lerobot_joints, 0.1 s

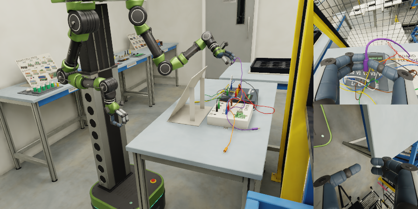R joints 0 -43 135 0 -99 -1, 259 -220 916, 55 1 -84, 84 0 55, 20, tips 0 -19 129, 12 18 130, -12 18 131. L joints 36 18 108 44 -95 54, 629 487 1145, 76 32 -57, 17 -94 -30, 5, tips 0 12 129, 12 -10 130, -12 -11 131. Torso joints 724. Base. Camera 1145 -1099 1505, -55 75 -36, 82 57 -7
{"right_j1.pos": 0.4, "right_j2.pos": -43.2, "right_j3.pos": 135.4, "right_j4.pos": 0.1, "right_j5.pos": -99.0, "right_j6.pos": -0.8, "right_grip.pos": 16, "right_thumb_x.pos": 0.0, "right_thumb_y.pos": -19.0, "right_thumb_z.pos": 129.4, "right_index_x.pos": 11.5, "right_index_y.pos": 18.4, "right_index_z.pos": 130.4, "right_middle_x.pos": -11.5, "right_middle_y.pos": 18.1, "right_middle_z.pos": 130.6, "left_j1.pos": 35.7, "left_j2.pos": 17.9, "left_j3.pos": 108.4, "left_j4.pos": 44.5, "left_j5.pos": -95.0, "left_j6.pos": 53.6, "left_grip.pos": 4, "left_thumb_x.pos": 0.0, "left_thumb_y.pos": 11.9, "left_thumb_z.pos": 128.5, "left_index_x.pos": 11.5, "left_index_y.pos": -10.0, "left_index_z.pos": 129.9, "left_middle_x.pos": -11.5, "left_middle_y.pos": -10.5, "left_middle_z.pos": 130.7, "t1.pos": 723.8, "forward.pos": 0.0, "left.pos": 0.0, "turn_left.pos": 0.0}

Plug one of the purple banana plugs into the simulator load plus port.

{"right_j1.pos": 0.4, "right_j2.pos": -43.2, "right_j3.pos": 135.4, "right_j4.pos": 0.1, "right_j5.pos": -99.0, "right_j6.pos": -0.8, "right_grip.pos": 16, "right_thumb_x.pos": 0.0, "right_thumb_y.pos": -19.4, "right_thumb_z.pos": 129.6, "right_index_x.pos": 11.5, "right_index_y.pos": 19.0, "right_index_z.pos": 130.8, "right_middle_x.pos": -11.5, "right_middle_y.pos": 18.4, "right_middle_z.pos": 130.7, "left_j1.pos": 44.3, "left_j2.pos": 13.6, "left_j3.pos": 103.4, "left_j4.pos": 58.8, "left_j5.pos": -91.6, "left_j6.pos": 36.8, "left_grip.pos": 0, "left_thumb_x.pos": 0.0, "left_thumb_y.pos": 7.7, "left_thumb_z.pos": 126.3, "left_index_x.pos": 11.5, "left_index_y.pos": -5.9, "left_index_z.pos": 127.7, "left_middle_x.pos": -11.5, "left_middle_y.pos": -6.6, "left_middle_z.pos": 128.9, "t1.pos": 723.8, "forward.pos": 0.0, "left.pos": 0.0, "turn_left.pos": 0.0}
